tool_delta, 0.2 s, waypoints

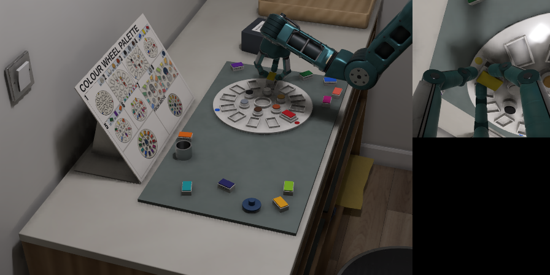R 175 1064 1808, -5 97 24, -32 21 -92, 21, tips 0 -15 149, 18 10 152, -18 10 151. Base. Camera 1121, -1 58 81, 100 3 0

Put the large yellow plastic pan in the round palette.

R502502507500500500485t500500500i490495495m509495496 B501500500
